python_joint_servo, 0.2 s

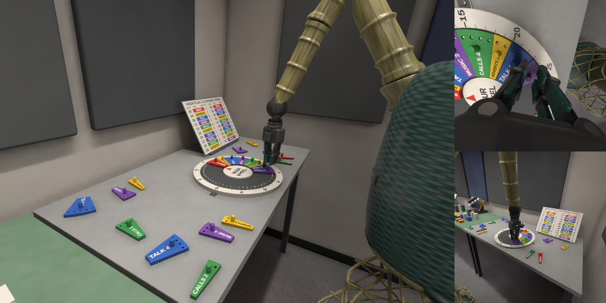R joints 153 12 -4 133 -23 -20 124, 529 -294 59, 0 1 -100, -93 37 1, 19. Torso joints 559. Camera 353 644 417, 36 -87 -33, -92 -40 5
arm.servo_j([2.664, 0.202, -0.075, 2.325, -0.406, -0.350, 2.171])
arm.gripper.move(0.019)
torso.move(0.559)

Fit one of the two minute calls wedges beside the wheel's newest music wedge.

arm.servo_j([2.705, 0.255, -0.106, 2.315, -0.463, -0.402, 2.086])
arm.gripper.move(0.026)
